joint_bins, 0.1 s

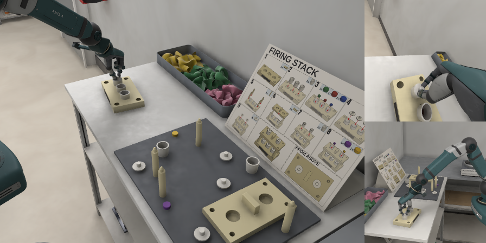R joints -8 23 106 14 0, 630 98 66, 0 0 -100, 99 15 0, 1, tips 15 36 124, 16 60 125, 7 45 63. Torso joints 490. Base. Camera -92 -845 688, 62 52 -59, 65 -76 0

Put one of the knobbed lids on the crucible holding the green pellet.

128 128 128 128 128 0 128 123 129 127 133 130 128 128 128 128 128 128 128
